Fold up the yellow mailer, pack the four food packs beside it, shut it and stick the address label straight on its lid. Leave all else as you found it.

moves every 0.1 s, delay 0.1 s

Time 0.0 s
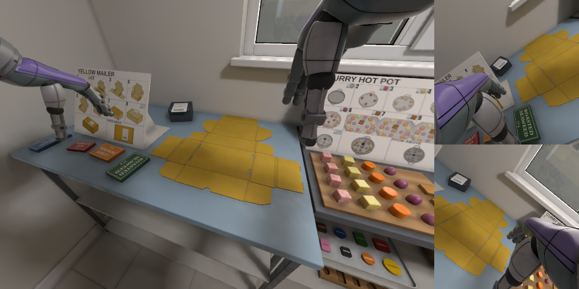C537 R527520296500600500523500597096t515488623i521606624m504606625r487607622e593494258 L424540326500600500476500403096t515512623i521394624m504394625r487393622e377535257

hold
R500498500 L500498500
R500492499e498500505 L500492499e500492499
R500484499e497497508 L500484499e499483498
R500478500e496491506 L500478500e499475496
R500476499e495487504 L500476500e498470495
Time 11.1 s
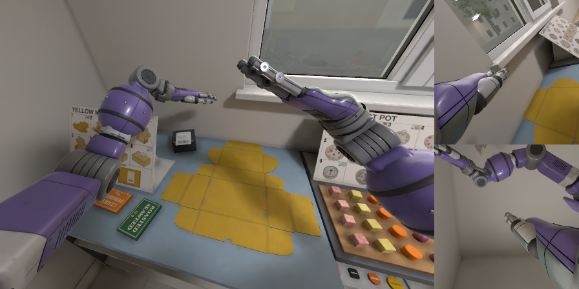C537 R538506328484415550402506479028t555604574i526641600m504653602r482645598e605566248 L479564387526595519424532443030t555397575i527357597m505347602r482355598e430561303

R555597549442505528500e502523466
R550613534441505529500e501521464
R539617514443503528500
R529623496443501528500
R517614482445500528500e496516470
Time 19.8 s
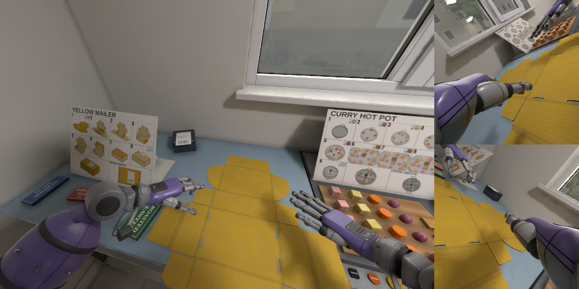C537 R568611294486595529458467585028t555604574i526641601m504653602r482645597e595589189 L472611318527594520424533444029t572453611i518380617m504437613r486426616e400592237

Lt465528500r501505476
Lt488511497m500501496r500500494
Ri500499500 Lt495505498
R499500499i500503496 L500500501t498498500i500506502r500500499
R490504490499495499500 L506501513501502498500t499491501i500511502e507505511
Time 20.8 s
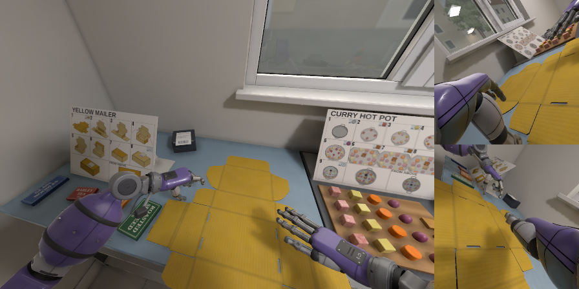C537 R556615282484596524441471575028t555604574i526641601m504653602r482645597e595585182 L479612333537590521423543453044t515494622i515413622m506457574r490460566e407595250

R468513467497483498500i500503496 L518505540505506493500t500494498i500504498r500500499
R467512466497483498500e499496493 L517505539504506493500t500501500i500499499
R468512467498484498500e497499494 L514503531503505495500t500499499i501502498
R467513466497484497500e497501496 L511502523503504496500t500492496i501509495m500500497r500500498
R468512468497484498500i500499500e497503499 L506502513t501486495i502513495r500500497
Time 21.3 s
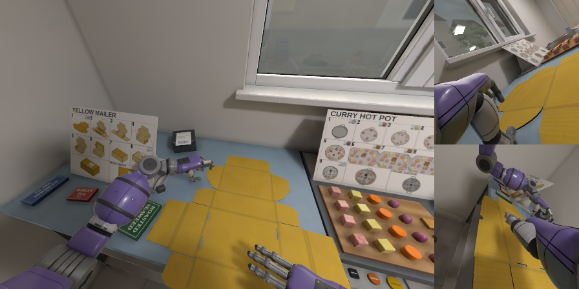C537 R538622263483597515419477554028t555604574i526641601m504653602r482645597e595583177 L489615354551583522424556466032t516486611i516422610m506457574r490460566e422596268

R470511469498484498500i501503496e495505500 L502501505501500499500t501501497i500498499m500500499r500500499
R476509475498488499500e494506500 Lt500506499m500500502r500500502
R482507483498491499500e495506501
R490505490
R496502496499498500500
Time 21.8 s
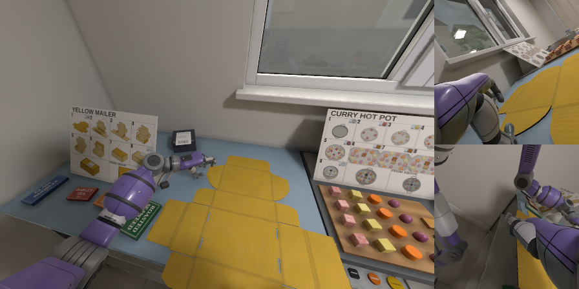C537 R524627248484598507407483533028t555604574i527641601m504653602r482645597e593585177 L490615357553582523425558468028t516483607i516423607m506457574r490460565e425596271

Ri500499500
Ri500503496
Ri500503496
hold
R500502500 L501502500
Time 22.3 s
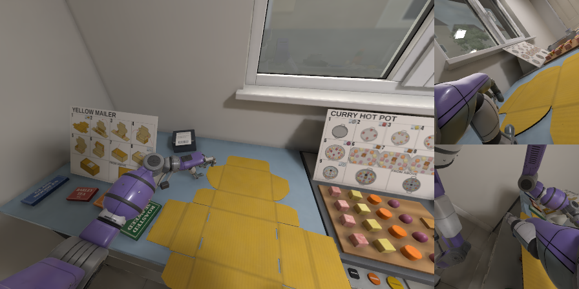C537 R523628247484599506407483532028t555604574i526640601m504653602r482645597e592585177 L490615357553582523425558468030t516484607i516423607m506457574r490460566e425596271

R500509499 L501508500
R500515499 L501513499
R501516499 L500512499
R501516499 L500508500
R500515500r500500499 L500505500
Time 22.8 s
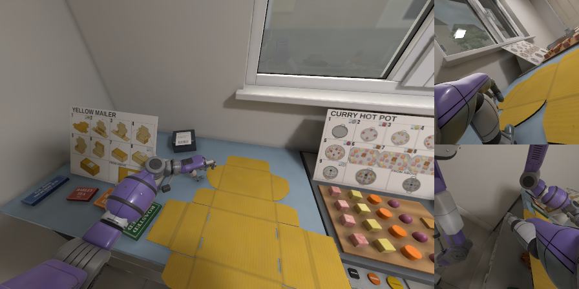C537 R523634247483598506407482532028t555604574i526640601m504653602r482647595e591585177 L491619357553581523425558468029t516484607i516423607m506457574r490460566e426597271

R500515500
R500516500r501496505
R500515500r501492511
R500511500r501490514
Lt500501499
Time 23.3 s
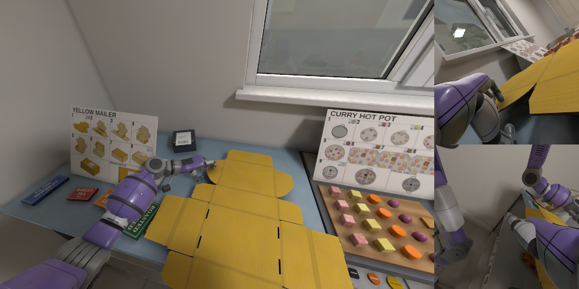C537 R522640247481598508407480532028t555604574i526640601m504653602r483653585e591586176 L491619357552582523425557468029t516483607i516422607m506457574r490460566e426597271

Rr499489515
Rr498490513
Rr498489514 L502504501t500502500
Rr498487517 L508504502i499500501
Rr498484519 L514503503501501498500
L517503504
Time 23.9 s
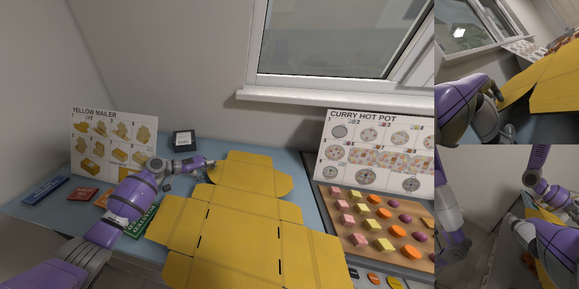C537 R522640247481598509407479531028t555604574i526640601m504653602r482652587e591586176 L492619357552582523425557468030t516484607i516422607m506457574r490460566e427597272

Rr499483519 L517503504501501498500
Rr499483518 L516503504t501500499i500500499
Rr499482518 L517503504500501498500m500500501
Rr499481519 L518503504500501497500
R503503500r499480518 L515503503
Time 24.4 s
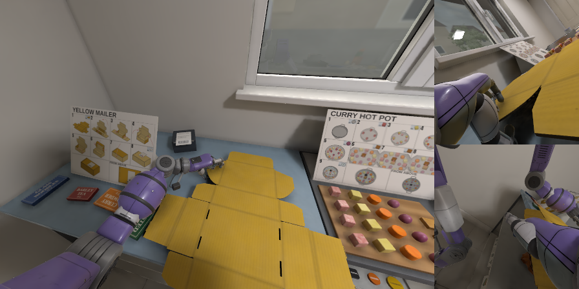C537 R522640247480598509407479531028t555604574i526640601m504653602r483648593e591586176 L500619359554581523425559470030t515484607i516422607m506457574r490460566e432597275

R503492500r498481517 L510503501
R504482501r497481516 Lt502501500m500499500
R503478502e501500501
R501478505499504498500
R496484511500510500500r496497502
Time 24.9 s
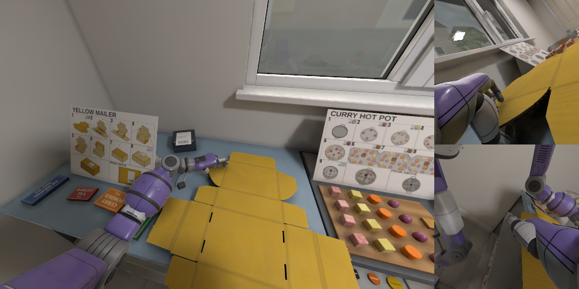C537 R522633247483598507407481531028t555604574i526641601m504653602r484632609e592585176 L504619360555580523426560470030t516484607i516422607m506456575r490460566e435597276

R492492518501515502500r497502499 Lm500501500
R490498521501517503500r501511492
R490501521502518503500i500499500r502513490
R489503521503518503500i500503496r502512490 Lt501500499
R489503522503518503500r501507493
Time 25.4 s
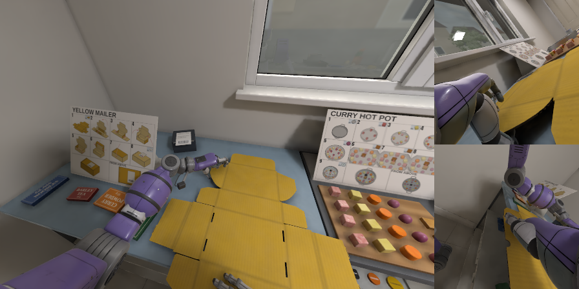C537 R518629256482597513418477553028t555604574i526640601m504653602r481638605e581591173 L504619360555580523426560470030t516485607i516422607m506457575r490460566e435597276

R489503522503518503500
R489503522503518503500
R489503522503518502500
R490505520503516502500
R492511514502512502500i500499500e472502498
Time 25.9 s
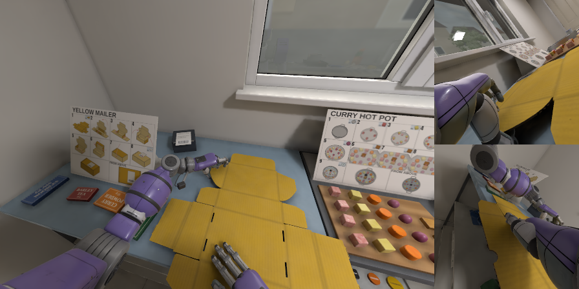C537 R512630268483595524442470576028t555604574i526641601m504653602r482645598e556598169 L504619360555580523426560470029t516484607i516422607m506457575r490460566e435597276

R495516509501508501500i501503496e490501500
R499518504e501501501
R500519502i500504495e504501501
R500520500500500500500e503501501
R501521500i499497502m500498503 Lt501501500
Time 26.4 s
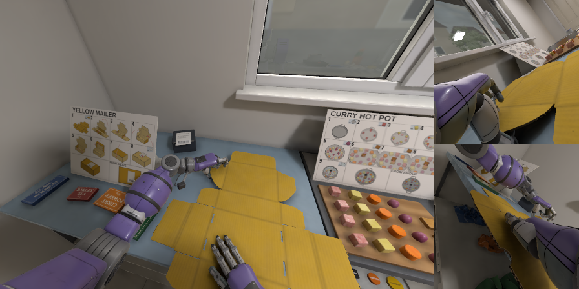C537 R510637273483594530453466582031t555604574i527644596m505655600r482646596e550599169 L503619360555580523426560470029t516484607i516422607m506457575r490460566e435597276

R501517499t499501500i499497503m500497504
Ri499496504
Rt500499502i499496504m499495506r500496505
Ri499495504m499494507r500495506
Rt501498502m499494508 L502502500501500498500t501505505i499496506
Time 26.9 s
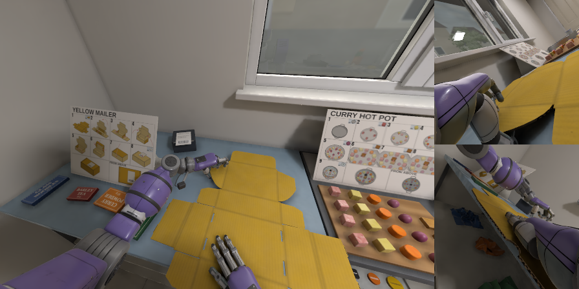C537 R510639274481592534455461580032t555605573i527647593m505657597r482648593e553598169 L504619360555580523426560470030t515484607i516422607m506457575r490460566e435597276

Ri500495503m500493509r500494507 L508496499502500495500t501511511i499493510
Rt501498503i500494505 L512489498503500491500t501511511i500494509
Rt500499503m499492509r500493508 L512484498504500488500t499506507i500497505
R501513498t499499503i500495506r500493508 L509481498505500486500t499499503
Rt500498503i500495506m500492509r500493508 L504478498506500484500t499495501
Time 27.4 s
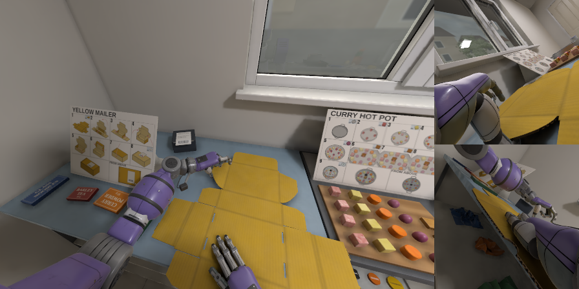C537 R510639274481592534455461580032t556604573i527645592m504657598r482648594e552598168 L507614359564573526433569473047t514498618i515415618m506457575r490460566e438599274

Rt500498503i500495507m501489511r501493509 L500474499507500483500t500493500
Ri500495507m501489512r501492509 L497468500507501483500t501492499
Ri500495507m501489512r501491510 L495463501507503483500t502494498
Rt500498503i500495507m501490511r501491510 L493459499506505484500t502495498
Ri500494507m501489512 L493459494505507485500t501496498
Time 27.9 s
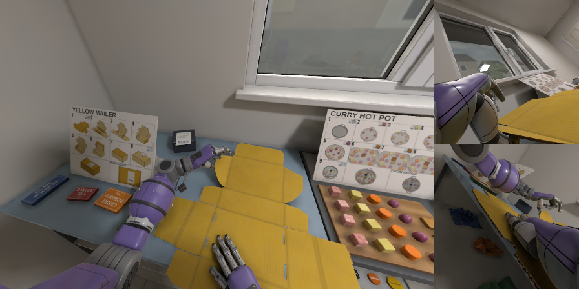C537 R510638274481592535455460580031t556604574i527645594m503656599r482647595e552598168 L507599359582547532456588483042t515493618i515415618m506457575r490460566e443601271

Ri500494507m501488512r501491510 L491460487504509486500
Rm502488513r501492509 L489464482503511488500
Rt499499502m502487513 L488468476502512490500
Ri500494507r501492508 L487471471502512492500
Rt499500502m502487513r501493507 L487478466501511494500t501499500
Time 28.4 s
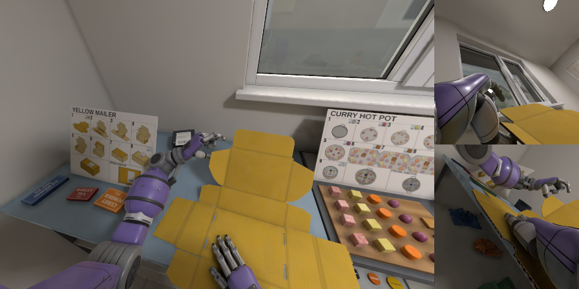C537 R510638274481591536455460580031t556603575i527644595m504655600r482646596e552598168 L502578350595524519476597495039t515490617i515415618m506457575r490460566e443600272

Rt501499501i500494507m502487513r501492508 L487483464500510495500t501500500e486506484
Rt499500501i500493508m502486513r502491509 L488488462500509497500
Rm502486514 L488491460500509499500t502500500
Rt499500501r502491509 L488494459500508501500t502500500
Ri500493508m502486514 L489499459500507502500
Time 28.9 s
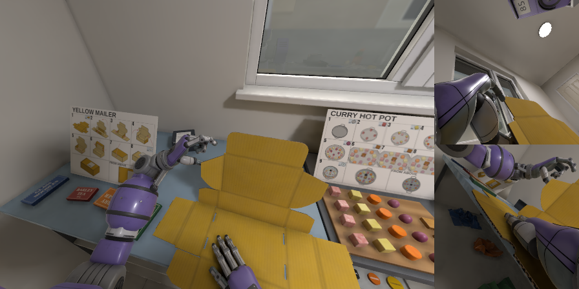C537 R510638274481591536455459580031t556603575i527644596m504654601r482645597e553598168 L496568329598518502482598500040t514491617i515415618m506457575r490460566e436604262

L490506459500505504500t502501500
Rr501491509 L492513460500505507500
Rt499500500m502485514 L495521463500505509500
L501525470500504511500
Ri500492508 L511523479501504513500
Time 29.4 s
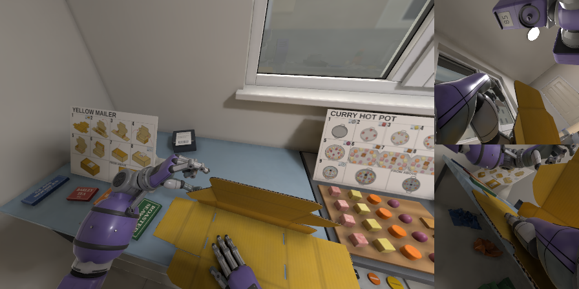C537 R510638274481591536455459580031t556604575i527644596m504654601r482645597e553598168 L491573307596528493472596503040t515491617i515415618m506457575r490460566e427606247

Rm502485514r502491509 L519519487502504513500t501502500
Rt498501500 L524516493502504513500
L527515496502504514500t501502501e495495515
Rm502484515 L526515500502503516500
Rt501500500 L523515502503502517500
